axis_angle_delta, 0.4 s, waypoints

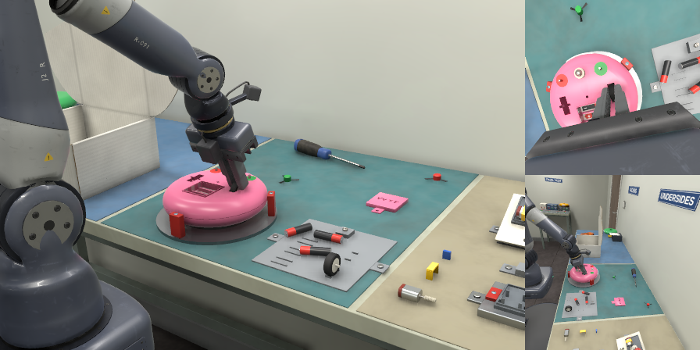R 421 -56 81, 37 1 -93, 1 -100 -1, 11. Base. Camera -317 -677 464, 74 57 -36, 59 -80 -5

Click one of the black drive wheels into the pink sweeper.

position: 0.0 0.0 0.0; rotation: -0.28 0.93 0.23 0.1; gripper: 2.1
base: 0.0 0.0 0.0
